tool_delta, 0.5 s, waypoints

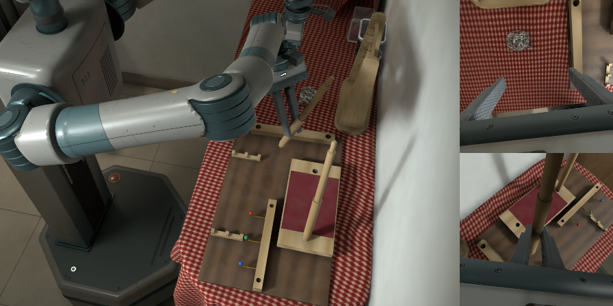R 155 910 745, 27 85 -46, -89 3 -46, 18. L 174 938 1018, 0 100 0, -21 0 -98, 128. Base. Camera 1113, 0 80 59, 100 0 0

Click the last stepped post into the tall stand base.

R525448530539533450482 L500500500 B500500500
